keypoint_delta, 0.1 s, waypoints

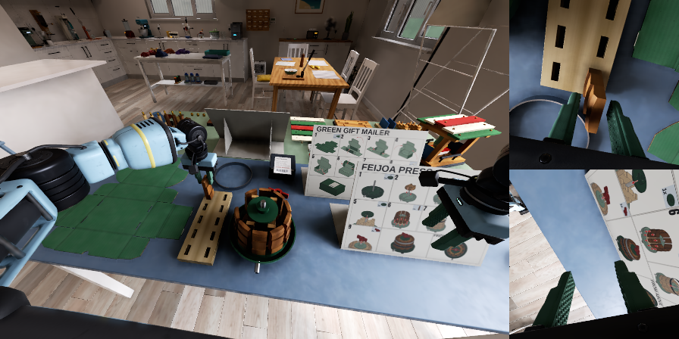R 411 367 188, 1 100 0, 33 0 94, 48. L -189 471 455, 1 100 0, -99 0 12, 32. Base. Camera 587, 0 67 74, 100 0 0

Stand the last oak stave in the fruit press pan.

R500500500 L500500500 B500500500
